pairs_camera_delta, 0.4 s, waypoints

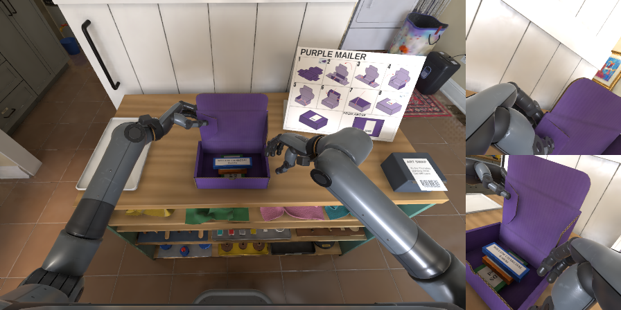R 123 18 621, -34 59 73, -30 -81 51, 44, tips 17 17 123, 26 77 125, 6 77 125, -15 78 121. L -87 -110 649, 94 17 30, 0 86 -50, 1, tips 17 -35 122, 24 -53 124, 6 -52 124, -13 -57 120. Base. Head 0 53. Camera 1465, 0 -61 -79

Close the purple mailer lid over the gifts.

R: position x=+33 y=-23 z=+1 rotation rx=-1.8 ry=-8.3 rz=+15.5 grip=+1 thumb thumb_x=+0 thumb_y=+0 thumb_z=+0 index index_x=+0 index_y=+1 index_z=+0 middle middle_x=+0 middle_y=+1 middle_z=+0 ring ring_x=+0 ring_y=+0 ring_z=+0 | L: position x=+1 y=+1 z=+2 rotation rx=-0.1 ry=-0.1 rz=+0.1 grip=-1 thumb thumb_x=+1 thumb_y=-16 thumb_z=-5 index index_x=-1 index_y=+12 index_z=-5 middle middle_x=+0 middle_y=+8 middle_z=-4 ring ring_x=+0 ring_y=+0 ring_z=+0 | base forward=+0 left=+0 turn_left=+0.0
